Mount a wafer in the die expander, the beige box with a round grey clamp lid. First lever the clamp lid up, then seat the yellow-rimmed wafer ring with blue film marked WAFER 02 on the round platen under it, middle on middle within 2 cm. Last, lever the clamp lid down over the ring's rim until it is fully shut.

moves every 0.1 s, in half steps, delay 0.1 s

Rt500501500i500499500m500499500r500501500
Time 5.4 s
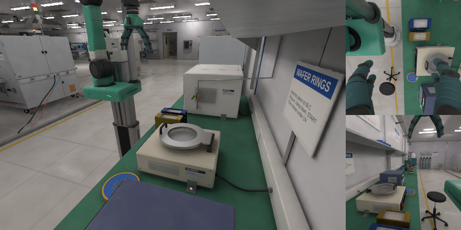C524 R450505483500600500595500468126t518426647i518574647m482574647r482426647e386439522

R503512493498502496500t500512500i500488500m500488500r500512500
R509532479495506491500
R517554463491512485500t500510499i500490499m500490499r500510499
R523572449487516482500t500507499i500490499m500490499r500510499
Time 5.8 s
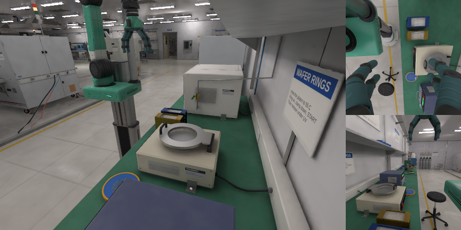C524 R452509480504600498594496465109t518437647i518562647m482562647r482438647e386439522

R528586440485518477500t500506500i500489500m500489500r500511500
R531596435482518475500t500506500i500495500m500495500r500505500
R531600433483518473500t500506500i500495500m500495500r500505500
R531600433481518472500t500503500i500499500m500499500r500501500
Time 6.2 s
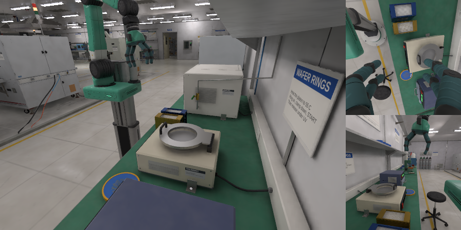C524 R457525468517598487587479456092t518445646i518553647m482553647r482447647e389439520

R532602431481518472500t500506501i500483500m500483500r500517500
R532602431481518472500t500502500i500498500m500498500r500502500
R532600431480516474500t500506500i500491500m500491500r500509500
R532600431480514474500t500500499i500506500m500506500r500494500
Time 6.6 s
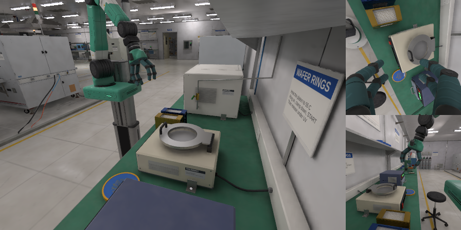C524 R464544455532591473576459450078t518450647i518545647m482545647r482455647e397441512

R534602432480514474500
R534602432481514472500t500498500
R532602431481514472500
R531602433481512472500
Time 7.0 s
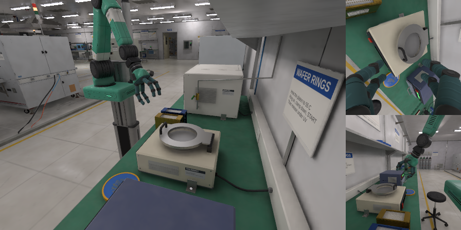C524 R471564441543580459562440449083t518450646i518549647m482549647r482451647e412447497

R531602433480510474500
R533602434480510474500
R533592447480508474500
R530580463479504475500
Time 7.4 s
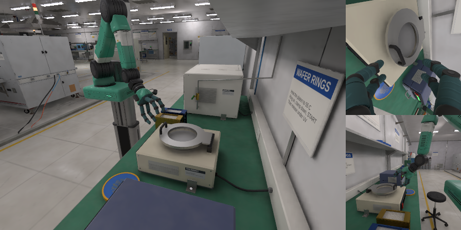C524 R477582428553566447547425454083t518450647i518549647m482549647r482451647e429464477

R530560478479500478500
R534540486481498482500
R536522490486496486500
R535508492490496490500
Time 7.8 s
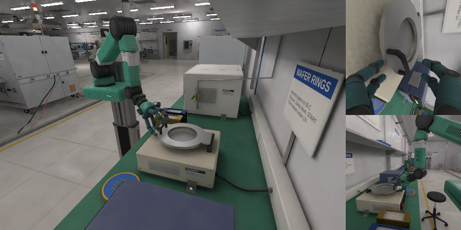C524 R483592424560551439536414464083t518450647i518549647m482549647r482451647e441483466

R528502494
hold
hold
Rt500501500
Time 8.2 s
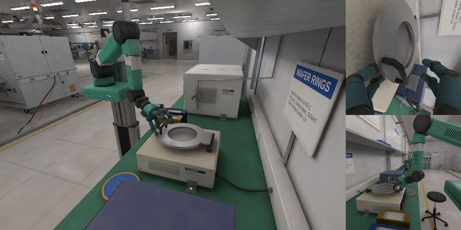C524 R488593423563547439534412467084t518450646i518549647m482549647r482451647e444488465

hold
R501496498
R503486500t500501500
R504472498
R507454498
R510438498500498497500t500508501
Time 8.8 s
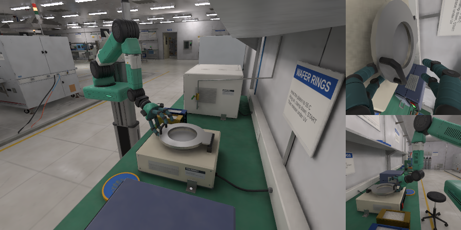C524 R488591423563548439534412467089t518445646i518549647m482549647r482450647e443486466

R514418496t500511501
R521404494i500495500m500495500r500506500
R532392489501500498500t501516501i500488500m500488500r500513500
R541388487501498498500t501522501i500480499m500480499r500522499
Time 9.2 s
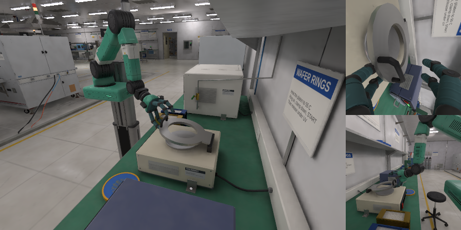C524 R489579422564547439535412468090t518443646i518549647m482549647r482449647e438475471

R552392483t501521500i500481498m500481498r500523498
R560396479500498500500t500512500i500494499m500494499r500512499
R567402474502496501500t500505500i500505500m500505500r500502500
R574406472502496501500t500501500i500511501m500511501r500495501
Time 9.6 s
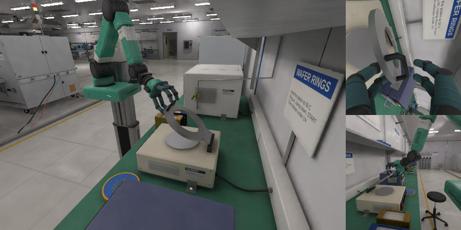C524 R497560420564549441536413467059t518454646i518529646m482529645r482462646e430462481

R581414470504496501500t500502500i500511501m500511501r500494501
R586422469504496501500t500503501i500509501m500509501r500495501
R593430467503494503500i500507500m500507500r500496500
R599438467503494503500t501506501i500505500m500505500r500497500
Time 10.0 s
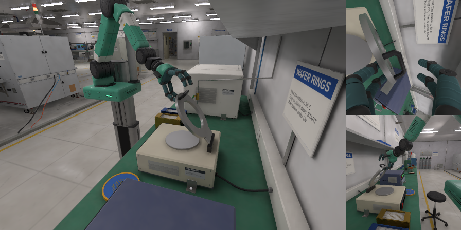C524 R510544415565552444540415466080t518445646i518541647m482541647r482455647e428459485

R603450465503496503500r500497500
R603460465504496501500i500503500m500503500r500499500
R596470470503496500500t501509501i500504500m500504500r500498500
R584480472503496500500t501511501
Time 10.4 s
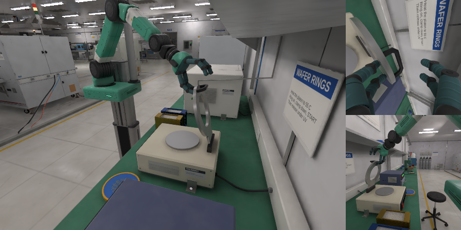C524 R527534409565556449545417466088t518443646i518546647m482546647r482452647e435464483

R565488480t501512501
R547492486t501514501
R526494493t501515501
Rt501515501
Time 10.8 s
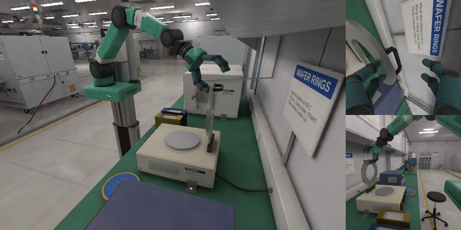C524 R539532405565558451547419465089t518444646i518549647m482549647r482451647e442472480

Rt501515500
Rt501515500
Rt501512500i500502500m500502500r500498500
R494498508503502500500t501497502i500514500m500514500r500486500
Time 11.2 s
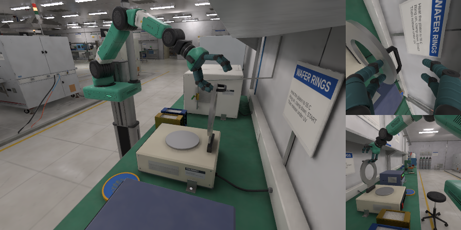C524 R540532405565558451546418466083t519450647i518549647m482549647r482450647e442473479

R475498521510504503500t501481502i500524500m500524500r500476500
R447504534521510506500t501479501r500479499
R420514536528518507500t499483499
R404530520535528508500t499491498
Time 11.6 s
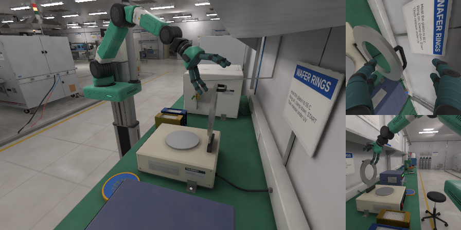C524 R534532409562563453547423457125t520432649i518573647m482573647r482427647e439469481

R400548497540538504500
R403564473540546501500t499499499
R406570460540550499500
R410570459537550499500
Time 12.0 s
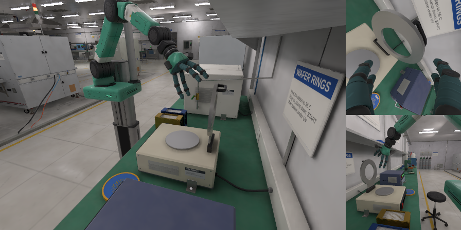C524 R515542408549576457533438429126t518426647i518574647m482574647r482426646e433464482

R411568457535552498500
R413570458532554498500
R413566458532554498500
R415566459530554498500
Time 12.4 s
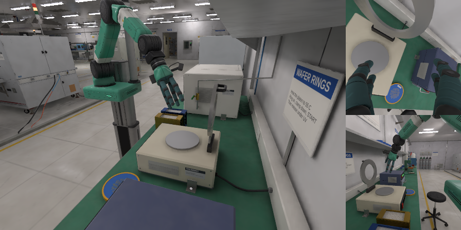C524 R498555400536585461503457410126t518426647i518574647m482574647r482426646e430466475

R415566459530554498500
R416566458530556498500
R416566458527556499500
R416566458526556500500
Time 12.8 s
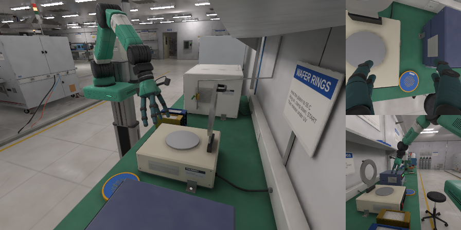C524 R481568393524591468469476408126t518426647i518574647m482574647r482426646e427471466

R415566459526556500500
R416564458526558500500
R417566459523558500500
R419566460522558502500
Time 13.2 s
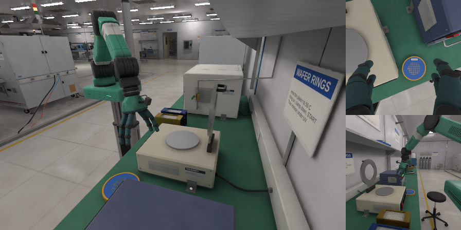C524 R464581385514596477436491424126t518426647i518574647m482574647r482426646e424479456

R422568463522556502500
R426574464522556502500
R432580466523556503500
R449582474520552503500
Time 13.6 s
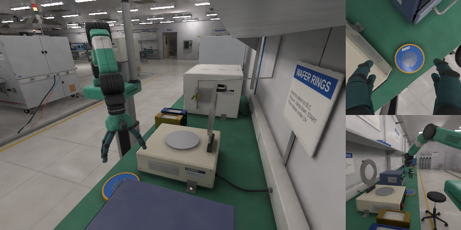C524 R449595378506599488412499452126t518426647i518574647m482574647r482426646e419491446

R470584483516544505500
R486576492513534506500
R497562497509524505500
R498538499506514502500
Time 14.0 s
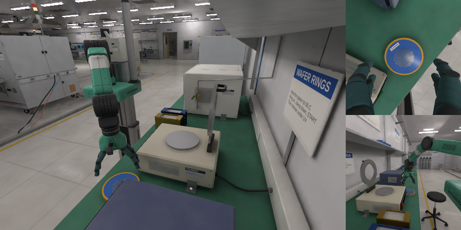C524 R443610375501600498402500479126t518426647i518574647m482574647r482426646e418508437

R500516500
hold
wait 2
Rt500498499i500502499m500502499r500498499
Rt500490494i500510495m500510495r500490495
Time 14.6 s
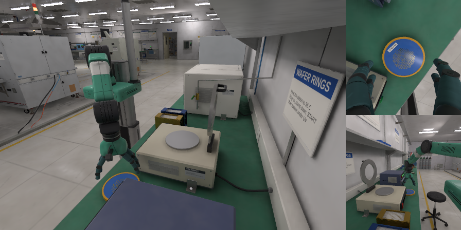C524 R443613375500600500402500483126t518426647i518574647m482574647r482426646e419513436

Rt500481488i500520489m500520489r500480489
Rt500477483i500525484m500525484r500476484
Rt500482486i500520486m500520486r500481486
Ri500511491m500511491
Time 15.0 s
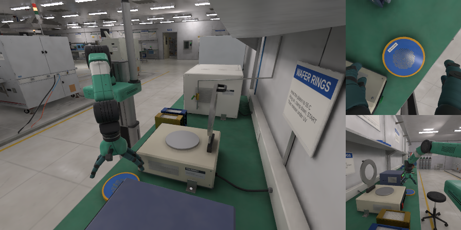C524 R443613375500600500402500482126t518405632i518595635m482595635r482405635e419513436

Rr500495496
hold
Rt500501500i500499500m500499500r500501500
R500516500t500505504i500494504m500494504r500506504
R500538503i500494504m500494504
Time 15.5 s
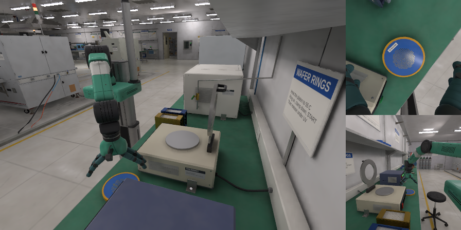C524 R443613375500600500402500482126t518399627i518601629m482601629r482400630e419513436

R499560504t500505504
R499568504t500502501i500495503m500495503r500505503
R499566502t500506504i500489507m500489507r500512507
R500558500t500503502i500497502m500497502r500503502
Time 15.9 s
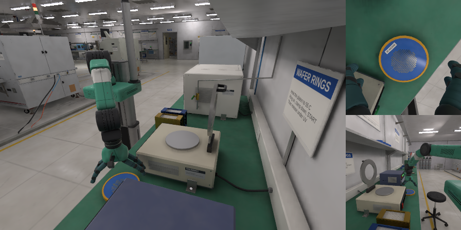C524 R443623376500600500402500482126t518404632i518595633m482595633r482405634e419519435

R500548500t501500500i500503498m500503498r500496497
R500540500t500499500i500501499m500501499r500498499
R500528500t500510508i500486509m500486509r500513509
Ri500490507m500490507r500511508
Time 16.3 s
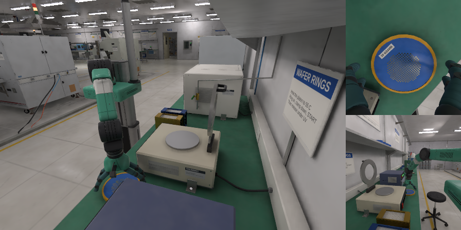C524 R443633376500600500402500482126t518406633i518592635m482592635r482408635e420527434

R500504500t500512508i500487508m500487508r500513508
Rt500510506i500494504m500494504
Rt500502502i500494503m500495503
Rt500497498i500497501m500498501r500503501
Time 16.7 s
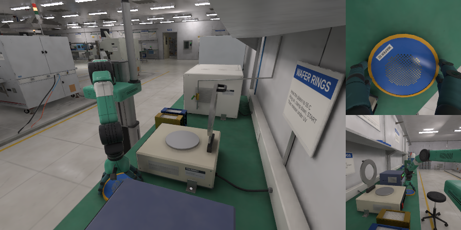C524 R443634376500600500402500483126t518420643i518581643m482580643r482420643e420529434

Rt500510503i500475507m500475507r500525507
Rt500526507i500453509m500453509r500548509
Rt500535507i500440505m500440505r500562506
Rt500535507i500440505m500440504r500563505
Rt500533507i500442505m500442505r500562506
Rt500531506i500444505m500445505r500558506
R501494498t499528506i500449506m500450506r500553507
R503480497t499523506i500456507m500457507r500546508
